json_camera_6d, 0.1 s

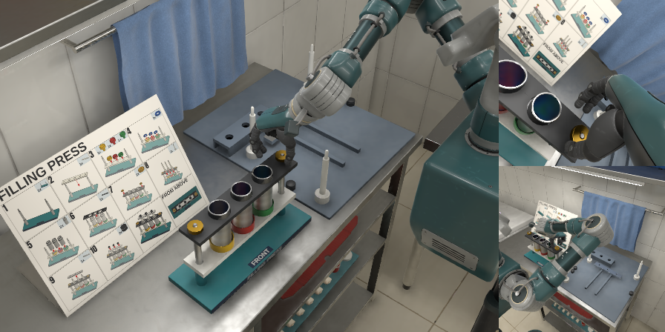R 49 -25 1244, 1 73 69, -86 -35 38, 49, tips 13 10 125, 24 73 126, 7 74 125, -10 40 66, -21 39 60. Base. Camera 1036, -1 -73 -68
{"arm": {"position": [0.049, -0.025, 1.244], "rotation": [-0.517, 0.592, -0.619, -0.856, -0.347, 0.383], "gripper": 0.049, "thumb": [0.013, 0.010, 0.125], "index": [0.024, 0.073, 0.126], "middle": [0.007, 0.074, 0.125], "ring": [-0.010, 0.040, 0.066], "little": [-0.021, 0.039, 0.060]}, "base": [0.000, 0.000, 0.000]}

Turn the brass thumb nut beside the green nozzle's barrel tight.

{"arm": {"position": [0.036, -0.029, 1.248], "rotation": [-0.518, 0.590, -0.619, -0.855, -0.349, 0.383], "gripper": 0.034, "thumb": [0.017, 0.019, 0.125], "index": [0.024, 0.074, 0.126], "middle": [0.007, 0.074, 0.125], "ring": [-0.010, 0.040, 0.065], "little": [-0.021, 0.039, 0.059]}, "base": [0.000, 0.000, 0.000]}
